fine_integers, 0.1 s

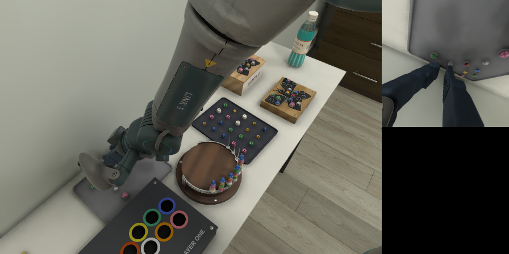R 720 -87 29, 64 1 -77, -2 100 0, 14. Base. Camera 410 145 565, 25 -58 -78, -92 -39 0
72028,-8716,2853,-258,24511,41,1401,0,0,0

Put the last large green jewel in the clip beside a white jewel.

71994,-8733,3531,-305,24541,63,1401,-12,-16,0
